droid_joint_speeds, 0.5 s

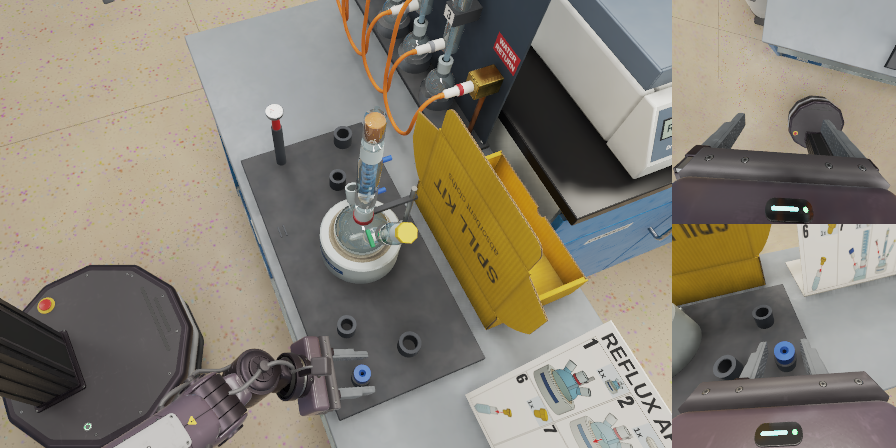R joints 37 83 -83 100 11 -32 -82, 522 -498 59, 77 -28 -57, -34 -94 -1, 46. L joints -25 130 22 112 -67 29 135, 436 341 273, 0 0 -100, 0 -100 0, 110. Torso joints 723. Camera 390 -617 938, 24 39 -89, 87 -50 1

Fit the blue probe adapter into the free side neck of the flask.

[0.00, -0.01, 0.00, 0.00, 0.02, -0.02, -0.02, 0.94, 0.00, 0.00, 0.00, 0.00, 0.00, 0.00, 0.00, 0.00, 0.000]
